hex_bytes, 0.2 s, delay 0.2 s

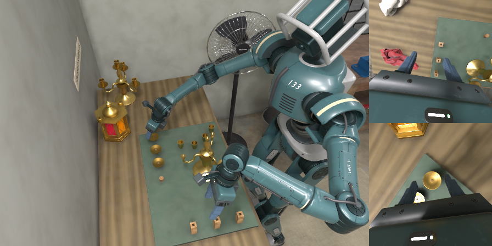R -185 1007 932, -32 93 16, 46 0 89, 68. L 57 808 436, -29 95 -14, -12 11 99, 66. Base. Camera 1081, -2 72 70, 100 3 0

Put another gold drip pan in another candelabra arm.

7DE7FD853800800800612800800800800800800660800800800
